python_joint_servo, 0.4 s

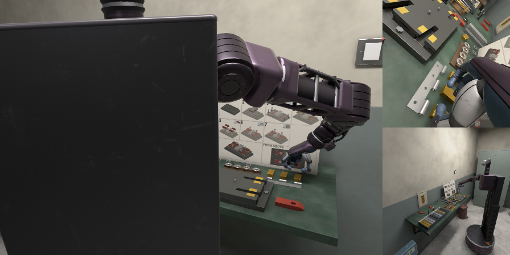R joints 33 71 -56 54 130 -65 -101, 394 -472 51, 0 1 -100, 50 87 0, 18, tips 14 18 91, 14 61 92, 6 37 62, -8 34 55, -18 33 50. Torso joints 781. Base. Camera -365 -89 469, 96 -2 -29, -4 -100 -5
arm.servo_j([0.577, 1.232, -0.972, 0.936, 2.271, -1.132, -1.761])
arm.gripper.move(0.018)
arm.move_thumb(0.014, 0.018, 0.091)
arm.move_index(0.014, 0.061, 0.092)
arm.move_middle(0.006, 0.037, 0.062)
arm.move_ring(-0.008, 0.034, 0.055)
arm.move_little(-0.018, 0.033, 0.050)
torso.move(0.781)
base.move(0.000, 0.000, 0.000)

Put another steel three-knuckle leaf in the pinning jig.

arm.servo_j([0.571, 1.188, -0.964, 0.840, 2.272, -1.159, -1.833])
arm.move_index(0.013, 0.061, 0.092)
arm.move_ring(-0.008, 0.034, 0.056)
arm.move_little(-0.018, 0.033, 0.049)
